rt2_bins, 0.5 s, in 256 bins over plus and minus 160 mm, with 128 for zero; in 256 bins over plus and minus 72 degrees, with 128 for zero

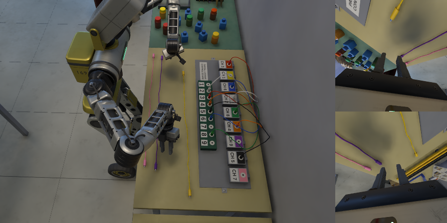R 332 -320 112, 9 -49 -87, 92 -28 25, 30. L 308 272 111, 0 50 -87, -86 -44 -25, 30. Base. Camera 381 -786 1205, -5 52 -85, 99 11 0

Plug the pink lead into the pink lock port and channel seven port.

0 86 133 94 107 150 147 185 73 159 94 145 153 109 185 128 128 128
